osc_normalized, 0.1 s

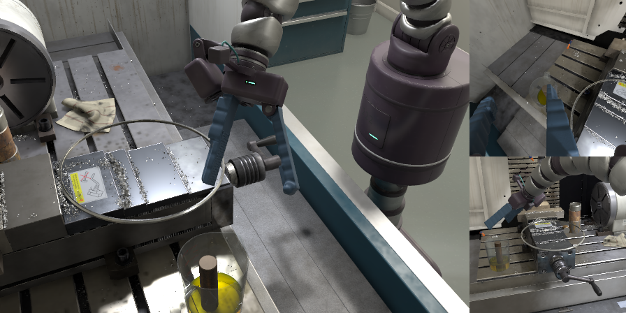R 757 342 268, 51 49 -71, 68 -73 -1, 116. Camera 952 873 784, -31 -70 -64, -92 39 1

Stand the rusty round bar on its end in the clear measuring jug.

done
